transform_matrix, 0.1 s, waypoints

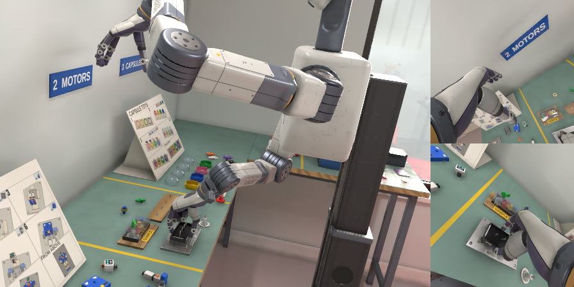R 372 83 38, 1 0 -100, 100 0 1, 29, tips 15 15 124, 15 73 125, 6 45 63, -10 43 56, -22 42 51. L 568 126 514, 0 0 -100, -100 0 0, 96, tips 15 12 123, 21 -106 124, 4 -106 125, -13 -107 122, -28 -104 102. Camera 133 1205 688, 14 -94 -30, -97 -19 13
right matrix: 0.002 1.000 0.006 0.372 1.000 -0.002 0.000 0.083 0.000 0.006 -1.000 0.038; gripper: 0.029; thumb: 0.015 0.015 0.124; index: 0.015 0.073 0.125; middle: 0.006 0.045 0.063; ring: -0.010 0.043 0.056; little: -0.022 0.042 0.051
left matrix: 0.000 -1.000 0.000 0.568 -1.000 0.000 0.000 0.126 0.000 0.000 -1.000 0.514; gripper: 0.096; thumb: 0.015 0.012 0.123; index: 0.021 -0.106 0.124; middle: 0.004 -0.106 0.125; ring: -0.013 -0.107 0.122; little: -0.028 -0.104 0.102

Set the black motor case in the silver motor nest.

right matrix: -0.004 1.000 0.001 0.373 1.000 0.004 -0.001 0.082 -0.001 0.001 -1.000 0.030; gripper: 0.014; thumb: 0.016 0.029 0.122; index: 0.017 0.058 0.122; little: -0.021 0.041 0.052
left matrix: 0.000 -1.000 0.000 0.568 -1.000 0.000 -0.001 0.126 0.001 0.000 -1.000 0.514
